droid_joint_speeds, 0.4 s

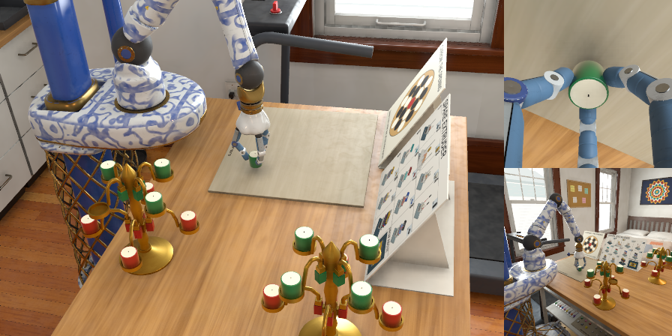R joints -6 34 -20 127 29 23 -43, 411 -71 56, 0 0 -100, 99 11 0, 32, tips 0 -24 147, 21 12 147, -21 12 147. Torso joints 574. Base. Camera 832 -1457 1050, -24 78 -58, 97 25 -6

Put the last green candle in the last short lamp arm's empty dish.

[0.34, -0.44, -0.21, 0.07, -0.39, 0.32, -0.45, 0.88, 0.000, 0.005, -0.001, -0.005, -0.006, -0.004, 0.006, -0.001, -0.003, 0.000, 0.000, 0.000, 0.000]
